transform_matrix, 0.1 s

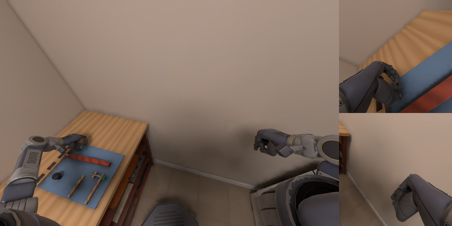R 304 -390 262, -1 0 -100, 100 1 -1, 0, tips 21 44 80, 17 48 124, 6 44 75, -10 40 66, -22 38 59. L 518 526 27, 1 0 -100, -94 35 -1, 33, tips 15 -22 124, 24 -71 126, 7 -71 126, -10 -40 66, -22 -39 59. Base. Camera 113 -6 701, 70 -6 -72, -9 -100 0
right matrix: -0.005 1.000 -0.006 0.304 1.000 0.005 -0.002 -0.390 -0.002 -0.006 -1.000 0.262; gripper: 0.000; thumb: 0.021 0.044 0.080; index: 0.017 0.048 0.124; middle: 0.006 0.044 0.075; ring: -0.010 0.040 0.066; little: -0.022 0.038 0.059
left matrix: -0.353 -0.936 0.006 0.518 -0.936 0.353 -0.003 0.526 0.001 -0.006 -1.000 0.027; gripper: 0.033; thumb: 0.015 -0.022 0.124; index: 0.024 -0.071 0.126; middle: 0.007 -0.071 0.126; ring: -0.010 -0.040 0.066; little: -0.022 -0.039 0.059
base: 0.000 0.000 0.000

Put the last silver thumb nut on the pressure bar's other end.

right index: 0.017 0.047 0.125; middle: 0.006 0.044 0.074; ring: -0.010 0.040 0.067
left matrix: -0.354 -0.935 0.006 0.518 -0.935 0.354 -0.001 0.525 -0.001 -0.006 -1.000 0.025; thumb: 0.016 -0.023 0.124; little: -0.021 -0.039 0.059
